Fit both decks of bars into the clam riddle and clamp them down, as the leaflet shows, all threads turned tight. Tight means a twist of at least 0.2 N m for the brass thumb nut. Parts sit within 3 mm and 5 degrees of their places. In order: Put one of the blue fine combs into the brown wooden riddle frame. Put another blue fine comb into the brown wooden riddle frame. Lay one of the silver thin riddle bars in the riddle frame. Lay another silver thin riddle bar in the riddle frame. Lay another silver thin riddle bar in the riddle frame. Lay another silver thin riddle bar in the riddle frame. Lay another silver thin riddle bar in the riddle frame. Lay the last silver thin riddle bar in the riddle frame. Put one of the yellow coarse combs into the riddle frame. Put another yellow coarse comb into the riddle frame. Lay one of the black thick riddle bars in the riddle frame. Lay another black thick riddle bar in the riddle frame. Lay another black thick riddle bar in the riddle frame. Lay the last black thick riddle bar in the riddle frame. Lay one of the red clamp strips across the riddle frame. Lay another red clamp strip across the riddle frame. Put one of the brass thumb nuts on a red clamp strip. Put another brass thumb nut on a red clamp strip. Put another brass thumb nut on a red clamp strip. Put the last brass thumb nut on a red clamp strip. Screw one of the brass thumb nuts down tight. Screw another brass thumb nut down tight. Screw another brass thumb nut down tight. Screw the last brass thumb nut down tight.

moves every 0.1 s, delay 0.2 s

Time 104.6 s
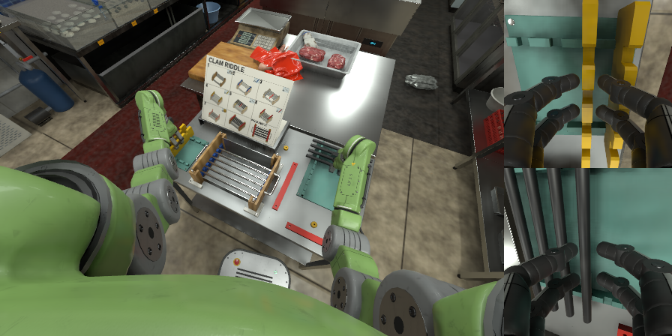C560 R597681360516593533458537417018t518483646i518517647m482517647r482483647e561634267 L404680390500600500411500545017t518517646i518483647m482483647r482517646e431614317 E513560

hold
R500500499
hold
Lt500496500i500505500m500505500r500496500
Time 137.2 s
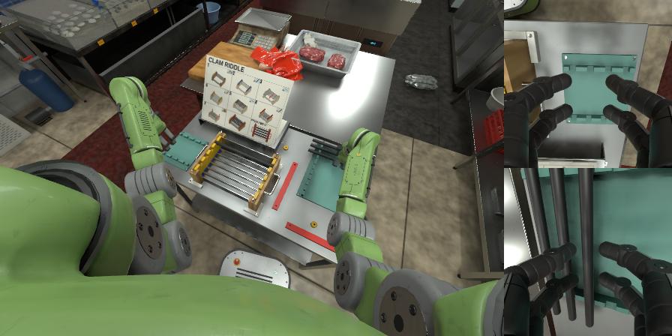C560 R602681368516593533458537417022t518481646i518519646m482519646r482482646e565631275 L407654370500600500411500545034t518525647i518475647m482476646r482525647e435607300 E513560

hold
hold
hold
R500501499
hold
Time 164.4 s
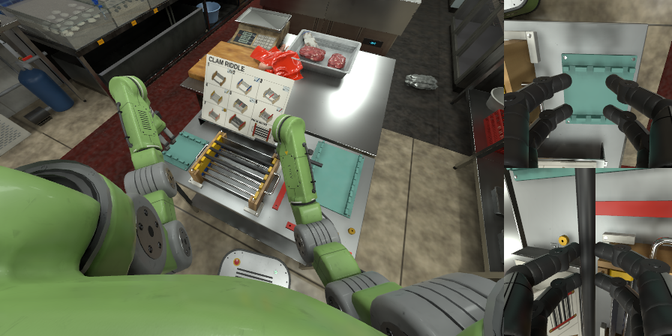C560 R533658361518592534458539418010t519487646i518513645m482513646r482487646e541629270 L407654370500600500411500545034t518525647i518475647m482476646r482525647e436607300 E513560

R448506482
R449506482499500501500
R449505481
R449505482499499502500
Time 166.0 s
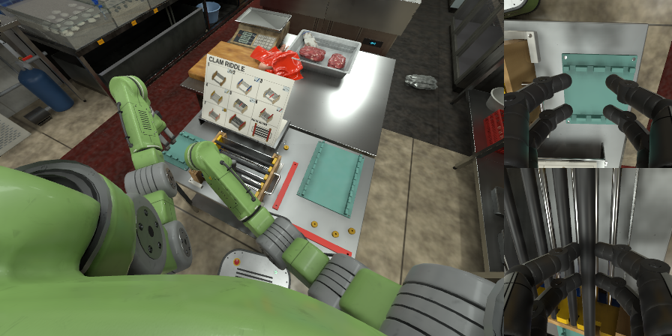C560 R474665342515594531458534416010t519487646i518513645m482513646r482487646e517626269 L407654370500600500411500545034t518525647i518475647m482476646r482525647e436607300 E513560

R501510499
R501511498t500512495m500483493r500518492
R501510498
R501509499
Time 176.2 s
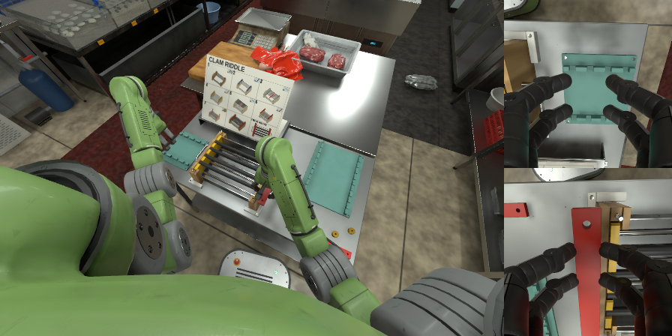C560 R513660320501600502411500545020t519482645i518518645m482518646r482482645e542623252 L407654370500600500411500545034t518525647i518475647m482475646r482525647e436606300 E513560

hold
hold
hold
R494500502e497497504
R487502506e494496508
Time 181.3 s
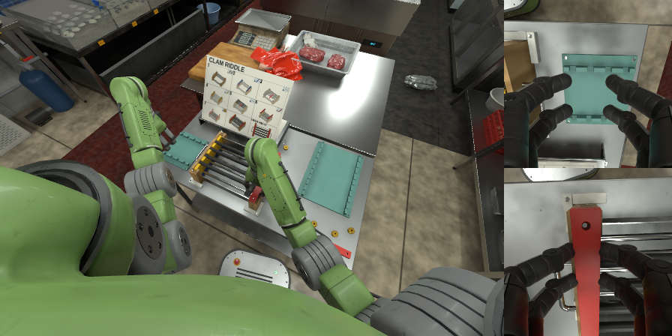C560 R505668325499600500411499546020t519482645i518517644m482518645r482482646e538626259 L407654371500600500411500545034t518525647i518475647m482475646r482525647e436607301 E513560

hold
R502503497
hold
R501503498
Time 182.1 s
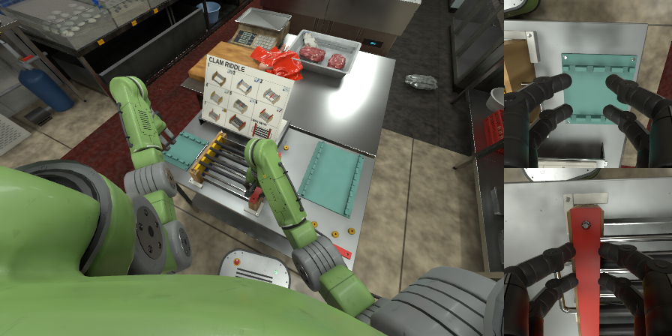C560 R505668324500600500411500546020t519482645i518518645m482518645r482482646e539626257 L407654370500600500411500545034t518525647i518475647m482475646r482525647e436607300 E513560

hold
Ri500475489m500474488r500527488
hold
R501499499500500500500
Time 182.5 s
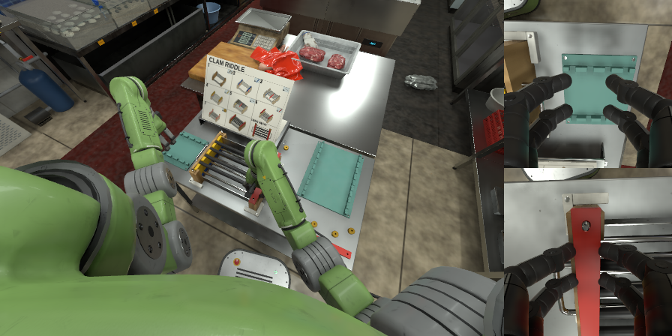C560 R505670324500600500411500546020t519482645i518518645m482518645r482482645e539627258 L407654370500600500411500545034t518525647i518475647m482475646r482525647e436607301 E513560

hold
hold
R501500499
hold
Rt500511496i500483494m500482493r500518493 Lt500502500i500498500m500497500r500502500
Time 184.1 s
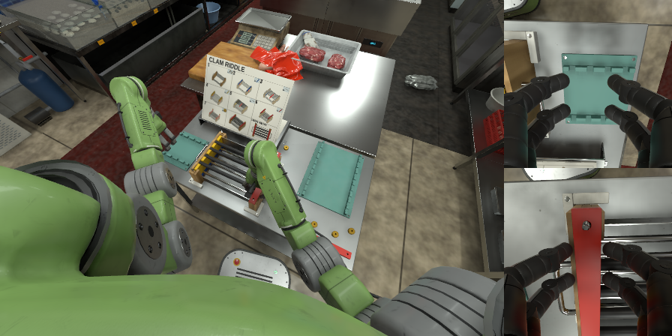C560 R505670324500600500411500546029t519478646i518523646m482523646r482477646e539627257 L407654370500600500411500545038t518527647i518473647m482473647r482527647e436607300 E513560

R507481499i500503501m500502500
R522479500
R537483501t500499500 L505499497500501500500
R548490502499500500500 L518500494500506500500
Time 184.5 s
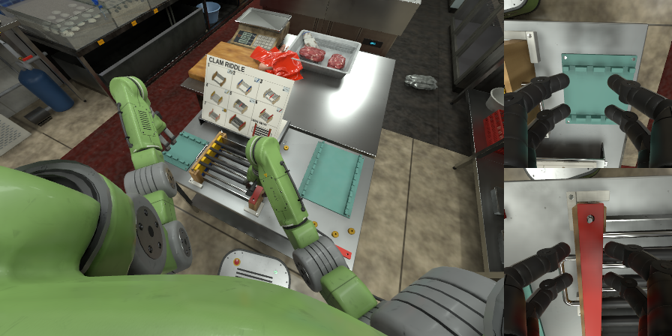C560 R508664324500600501411500546034t519475647i518525646m482525646r482475647e539625257 L407654370500600500411500545038t518527647i518473647m482473647r482527647e436607300 E513560

R553494503 L532501490501511500500
R554496504 L544502486501515500500
R554497504 L552503483500517500500
R554497503 L555504483499518500500
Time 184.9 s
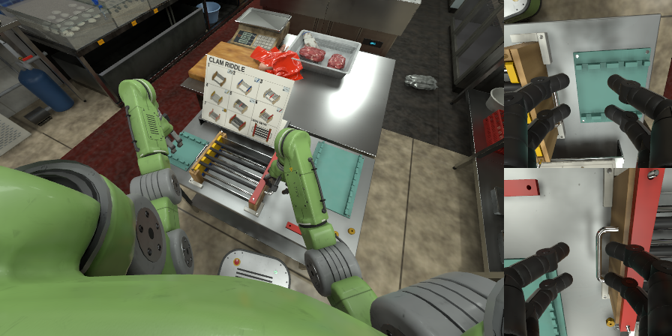C560 R528660326499600500411499546036t519474646i518526647m482525646r482475647e545621254 L416655367500600501416500555038t518527647i518473647m482473647r482527647e440608297 E513560

R553497503 L554504485500517500500
R553497503 L554504486500517500500
R553498501 L555503486499516499500
R553497499 L555503486499515499500
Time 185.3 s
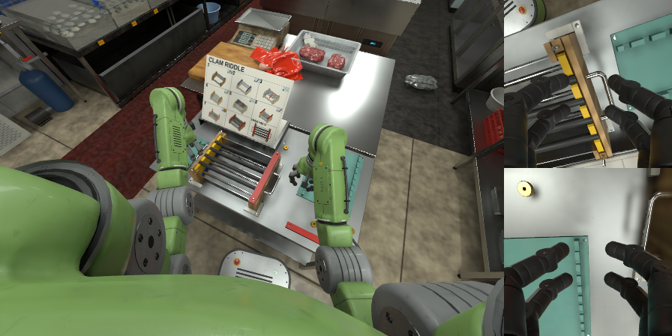C560 R551659328499600500411499546036t519474646i518526647m482525646r482475647e549619254 L439656361499600501433499575038t518527647i518473647m482473647r482527647e449612287 E513560

R553497497 L555503485500515499500
R553497493 L554503484500515499500
R553496490 L554502483500514499500
R552496487 L553502481500513499500
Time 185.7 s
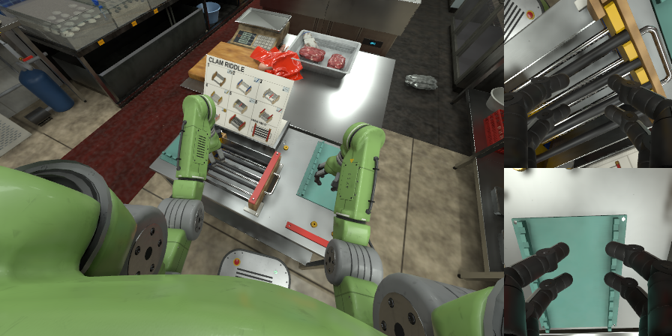C560 R574658327499600500411499546036t519474646i518526647m482525646r482475647e554618256 L463658355500600501453499588038t518527647i518473647m482473647r482527647e455613281 E513560

R550497485 L551503479500513499500e510499492
R549497483 L550503476499513499500
R549496482 L549502474499512499500
R549497480 L547503471500512499500
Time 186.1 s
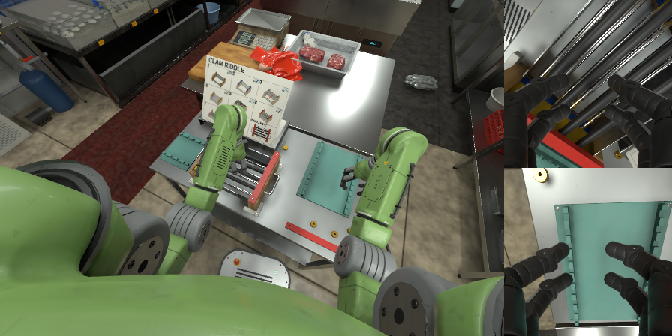C560 R599657321499600500411499546036t519474646i518526647m482525646r482475647e562616257 L489660346500600501474499597038t518527647i518473647m482473647r482527647e461615276 E513560

R549496480 L546503467500513499500
R548496481 L544504464500513499500
R545496483 L541505463500513499500
R536496486 L539509462499513499500
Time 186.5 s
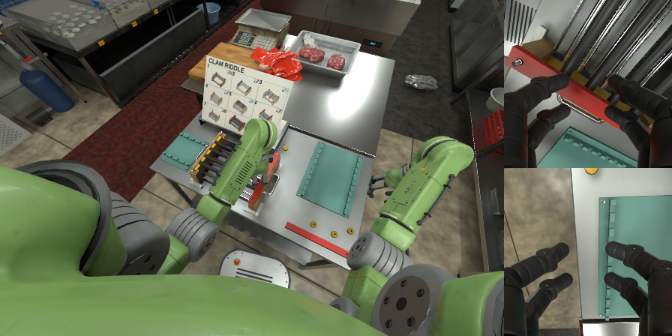C560 R618656314499600500411499546036t519474646i518526647m482525646r482475647e568614257 L506662334500600501490499600038t518527647i518473647m482473647r482527647e463616273 E513560

R524497490 L537514461499513499500
R511498495 L534518461499513499500
L532521461500513499500
L532523461500514499500
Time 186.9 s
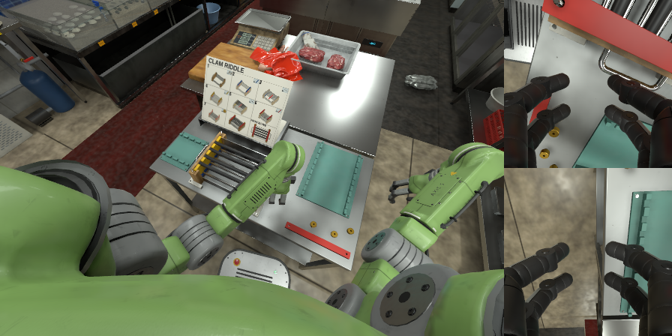C560 R632655309499600500411499546036t519474646i518526647m482525646r482475647e575611259 L523667318500600501510499599038t518527647i518473647m482473647r482527647e465619269 E513560

L532524462499515499500
L532526463499515499500
L530525465500514499500
L524521472500511499500
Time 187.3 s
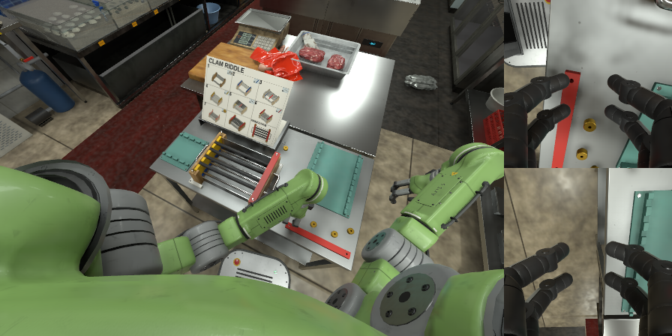C560 R632655309500600500411500546036t519474646i518526647m482525646r482475647e576611259 L540679299499600501534500594038t518527647i518473647m482473647r482527647e471625266 E513560

L517514481499508498500
L507507491
L501501497500501499500
hold
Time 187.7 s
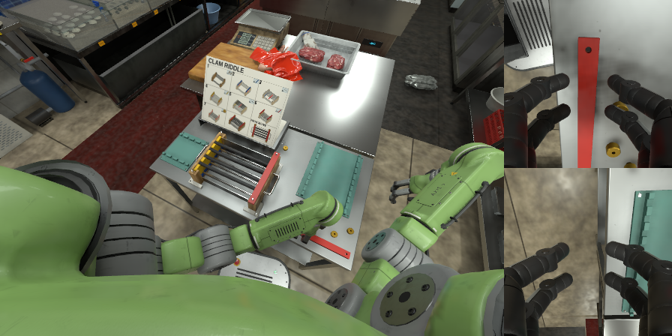C560 R632655309500600500411500546036t519474646i518526647m482525646r482475647e575611259 L547685290500600500545500589038t518527647i518473647m482473647r482527647e474627265 E513560

R499499499
hold
hold
R498499499 L499500501
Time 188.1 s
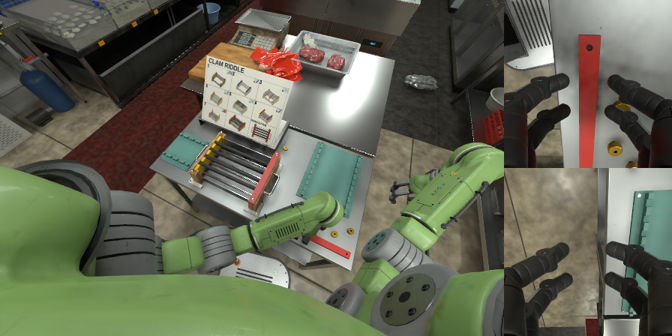C560 R632655309500600500411500546036t519474646i518526647m482525646r482475647e576611259 L547685290500600500545500589038t518527647i518473647m482473647r482527647e474627265 E513560

L498500501
hold
hold
hold
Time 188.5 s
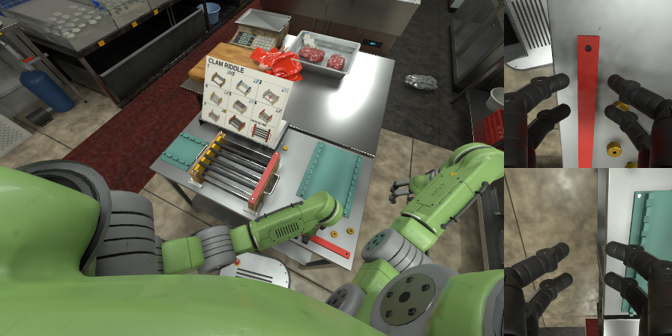C560 R632655309500600500411500546036t519474646i518526647m482525646r482475647e575612259 L547685291500600500545500589038t518527647i518473647m482473647r482527647e474627265 E513560

L499510499
L499520500
L499523500
L499520500
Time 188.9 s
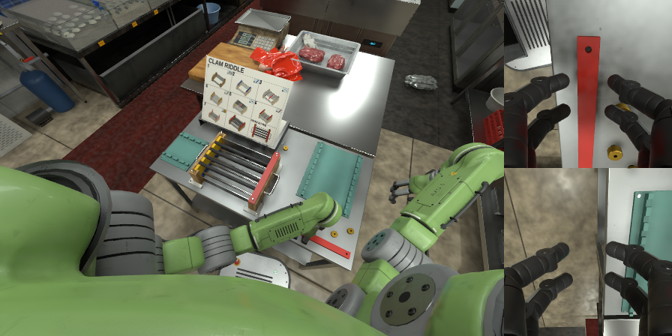C560 R632655309500600500411500546036t519474646i518526647m482525646r482475647e576612259 L547690291500600500545500589038t518527647i518473647m482473647r482527647e474628265 E513560

L498511499
L498503499
hold
hold
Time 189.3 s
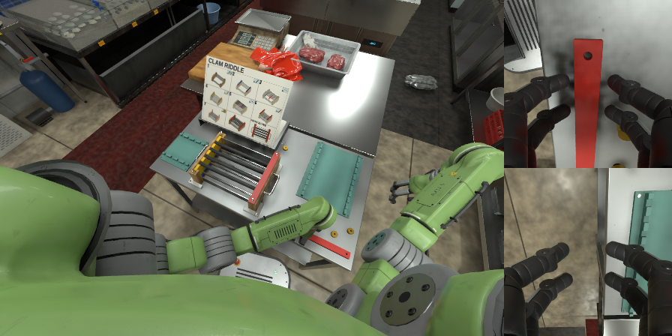C560 R632655309500600500411500546036t519474646i518526647m482525646r482475647e575612259 L547695291500600500545500589038t518527647i518473647m482473647r482527647e474630265 E513560

Lt500494500i500505500m500505500r500495500
hold
Lt500494500i500505500m500505500r500495500
Lt500496500i500505500m500505500r500495500
Li500502500m500501500r500498500
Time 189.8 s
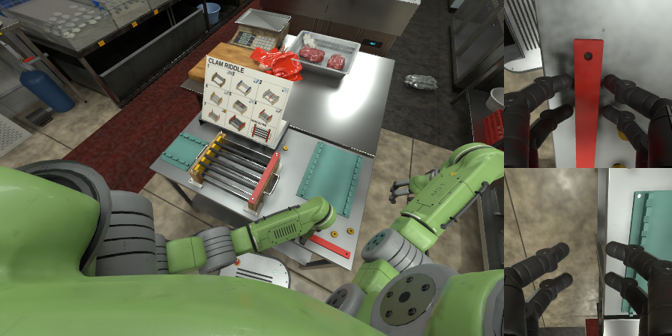C560 R632655309500600500411500546036t519474646i518526647m482525646r482475647e576612259 L547695291500600500545500589027t518521647i518478647m482478647r482523647e474630265 E513560

Lt500490497i500513496m500513496r500487496
Lt500485494i500520492m500520492r500480492
Lt500487495i500517494m500517494r500484494
Lt500490496i500513495m500513495r500488495
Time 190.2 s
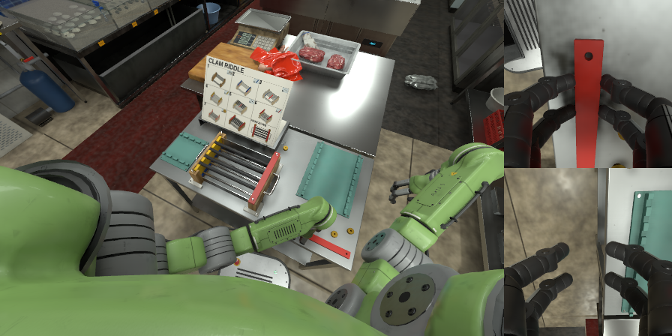C560 R632655309500600500411500546036t519474646i518526647m482525646r482475647e576612259 L547695291500600500545500589021t518518647i518481646m482481646r482518646e474630265 E513560

Lt500492497i500512496m500511496r500490496
Lt500493497i500510497m500510497r500491497
Lm500509497r500492497
hold
L498492500t500492497i500511496m500511496r500490497
L497480502500499500500t500490497i500513496m500512496r500488496
L490470509500494500500t500490496i500513495m500513495
L480465521500487500500
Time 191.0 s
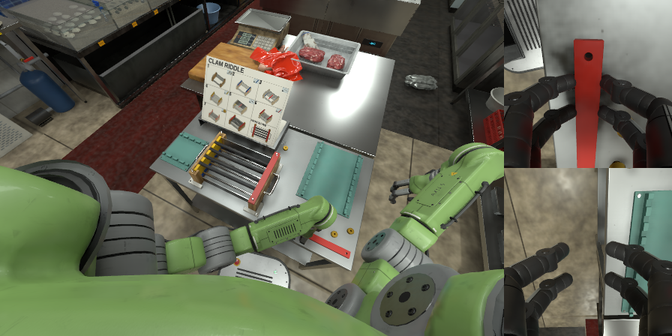C560 R632655309500600500411500546036t519474646i518526647m482525646r482475647e575612259 L546692291500600500545500589021t518518646i518481646m482481646r482518646e474629265 E513560

L472465529500483500500
L469466533500482500500
L469467534500481500500i500514495m500514495r500487495
L469467534500481501500t500489496i500515495r500486495
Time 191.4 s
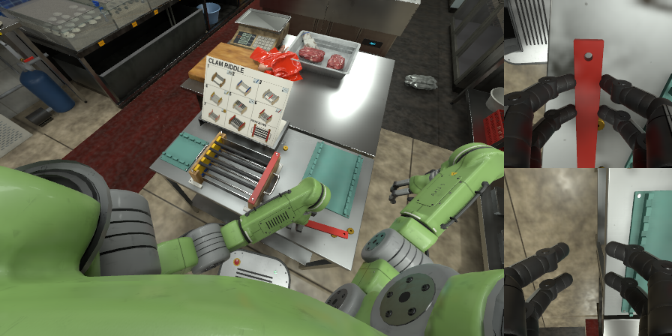C560 R632655309500600500411500546036t519474646i518526647m482525646r482475647e575611259 L538679301501600501527499596021t518518646i518481646m482481646r482518646e470626266 E513560

L468470535500482501500m500515495
L466475537500482501500
L463481538500481501500
L460488538501481501500
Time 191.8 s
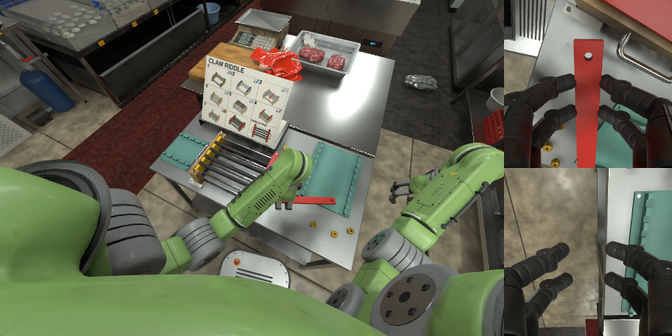C560 R632655309500600500411500546036t519474646i518526647m482525646r482475647e576611259 L525665316501600500500500600021t518518646i518481646m482481646r482518646e466621268 E513560

L456492536501481500500
L453494532500481500500
L450495528500481501500
L448495524501481501500t500490496i500514495m500513495r500487495
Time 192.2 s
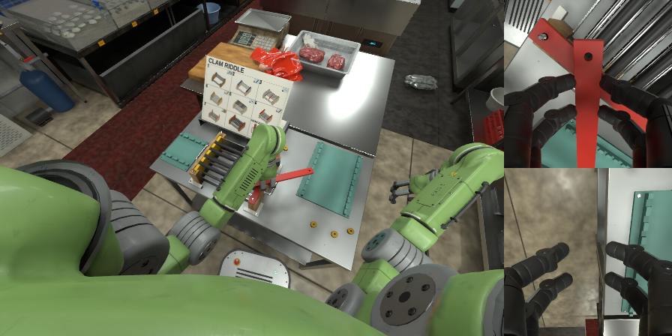C560 R632655309500600500411500546036t519474646i518526647m482525646r482475647e576612259 L507661332501600501472500596021t518518646i518481646m482481646r482518646e463619271 E513560

L447496520501481500500
L446499517501481500500
L445501516501480501500
L445502516500479501500i500515495m500514495r500486495
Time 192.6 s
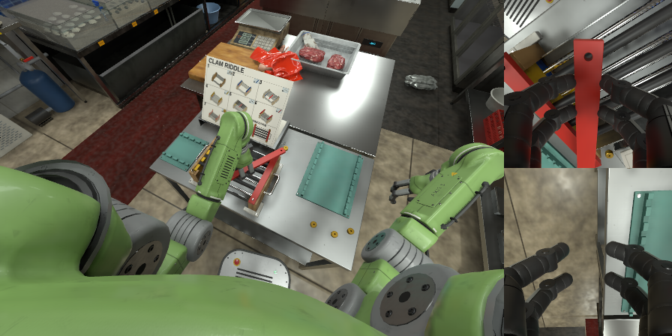C560 R632655309500600500411500546036t519474646i518526647m482525646r482475647e576612259 L483659343501600501443500582021t518518646i518481646m482481646r482518646e458619272 E513560

L445502516500478500500
L444503515500478500500
L450503513501480501500
L461502510501483501500
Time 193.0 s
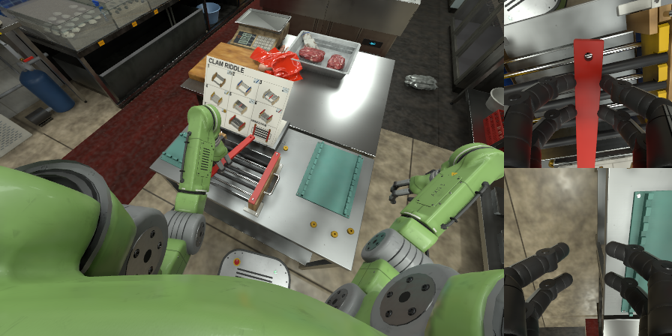C560 R632655309500600500411500546036t519474646i518526647m482525646r482475647e576612259 L460660350502600501420501560021t518518646i518481646m482481646r482518646e454620275 E513560

L475501506501489501500
L489499502
hold
L500499499
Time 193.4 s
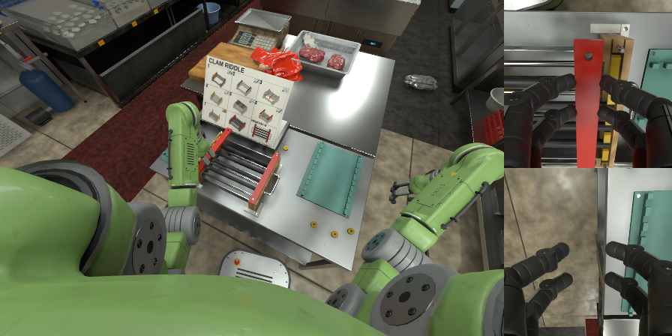C560 R632655308500600500411500546036t519474646i518526647m482525646r482475647e576611259 L448661353501600502411500546021t518518646i518481646m482481646r482518646e452620278 E513560

hold
L496500501
L489501504
L484502507500499499500
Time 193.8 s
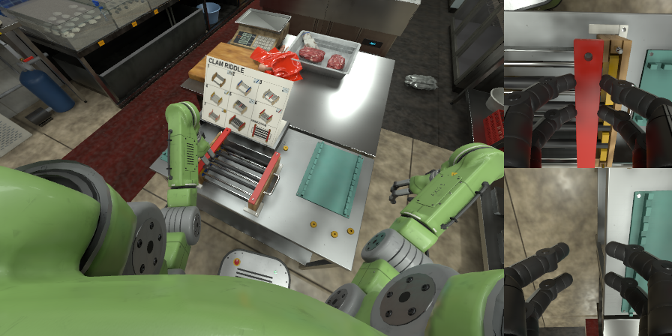C560 R632655309500600500411500546036t519474646i518526647m482525646r482475647e576612259 L448661353500600502411499546021t518518646i518481646m482481646r482518646e452620278 E513560

L482503508
L485504506501500500500
L492505502
L497506500
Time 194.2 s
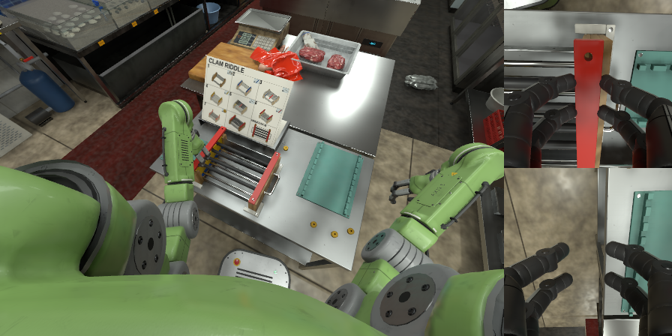C560 R632655308500600500411500546036t519474646i518526647m482525646r482475647e576612259 L442663356501600501411500545021t518518646i518481646m482481646r482518646e450620281 E513560

L499506499
L500505499
hold
hold
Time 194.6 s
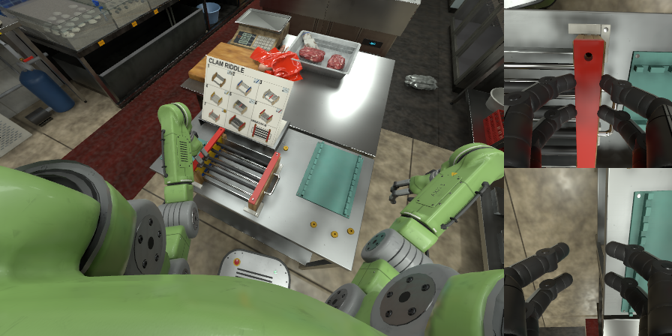C560 R632655308500600500411500546036t519474646i518526647m482525646r482475647e576612259 L440666357501600502411500545021t518518646i518481646m482481646r482518646e450622281 E513560

L499499499
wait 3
L500499498
hold
hold
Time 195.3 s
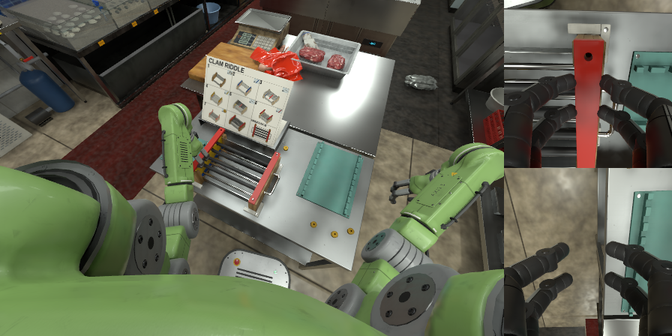C560 R632655308500600500411500546036t519474646i518526647m482525646r482475647e576612259 L440666357501600502411500545021t518518646i518481646m482481646r482518646e450622281 E513560

hold
L499503500
L499506500
L499508499m500515494
L499508499
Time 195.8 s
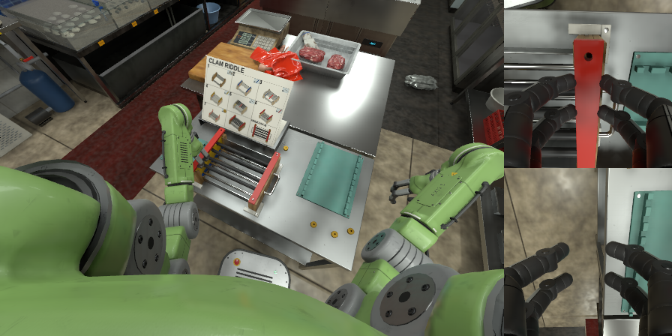C560 R632655308500600500411500546036t519474646i518526647m482525646r482475647e576612259 L440666357501600502411500545021t518518646i518481646m482481646r482518646e450622281 E513560

L500506499
hold
hold
hold
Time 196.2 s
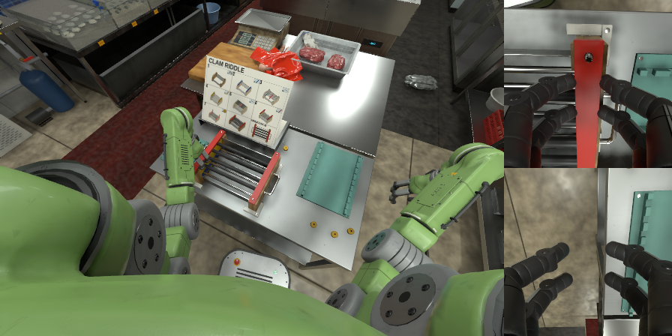C560 R632655308500600500411500546036t519474646i518526647m482525646r482475647e576612259 L440670357501600502411500545021t518518646i518481646m482481646r482518646e450624281 E513560

Lt500495499i500508498m500508498r500493498
Lt500501500i500501500m500501500r500499500
Li500499500m500499500r500501500
Lt500501500i500498500m500499500r500501500
Lt500501500i500498500m500498500r500502500
Lt500502500i500497500m500497500r500502500
